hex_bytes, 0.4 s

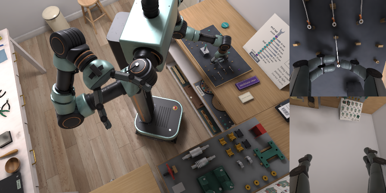R -109 483 201, 64 39 -66, 73 -5 68, 126, tips 0 -75 146, 12 74 147, -12 74 147. L 397 1283 849, 2 100 6, -96 3 -29, 10, tips 0 14 129, 12 -13 130, -12 -13 130. Base. Camera 2130, -11 90 42, 99 12 0

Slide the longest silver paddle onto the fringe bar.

8008008008008008000008008008008008008008008008008067FE864800800800EBB800800800800800800800800800800800800
